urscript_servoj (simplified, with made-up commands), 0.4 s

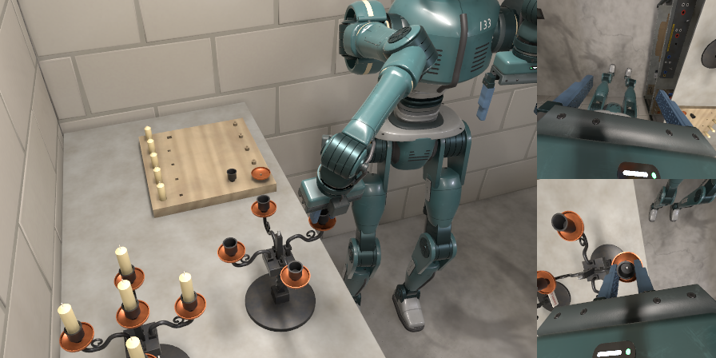R joints 110 -7 124 59 41 89 128, 508 -394 1103, -34 -5 -94, -22 98 2, 27. L joints 117 12 -89 85 -64 99 -105, 417 -4 1257, 0 0 -100, 0 -100 0, 110. Torso joints 493. Base. Camera 1214 -563 1780, -77 7 -63, 10 99 -2
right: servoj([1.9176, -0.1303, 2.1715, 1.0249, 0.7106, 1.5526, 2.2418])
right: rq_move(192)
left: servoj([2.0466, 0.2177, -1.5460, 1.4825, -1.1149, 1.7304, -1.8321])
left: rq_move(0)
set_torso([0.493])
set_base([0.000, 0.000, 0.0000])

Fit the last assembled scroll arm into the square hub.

right: servoj([1.9015, -0.1305, 2.1731, 1.0320, 0.7185, 1.5312, 2.2395])
right: rq_move(255)
set_base([0.000, 0.000, -0.0001])
